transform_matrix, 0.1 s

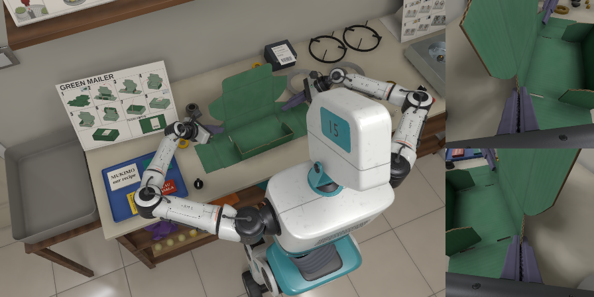R 540 -150 47, 18 73 -66, 92 -36 -14, 3. L 535 154 51, 20 -73 -66, -91 -38 15, 3. Base. Camera -202 395 1280, 46 -16 -87, -36 -93 -2
right matrix: 0.339 0.923 0.182 0.540 0.587 -0.359 0.726 -0.150 0.735 -0.139 -0.663 0.047; gripper: 0.003
left matrix: 0.356 -0.914 0.195 0.535 -0.574 -0.379 -0.726 0.154 0.737 0.146 -0.660 0.051; gripper: 0.003
base: 0.000 0.000 0.000

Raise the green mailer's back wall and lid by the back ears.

right matrix: 0.086 0.992 0.088 0.545 0.642 -0.123 0.757 -0.153 0.762 -0.009 -0.648 0.045; gripper: 0.000
left matrix: 0.100 -0.989 0.111 0.540 -0.642 -0.149 -0.752 0.160 0.761 0.004 -0.649 0.045; gripper: 0.000
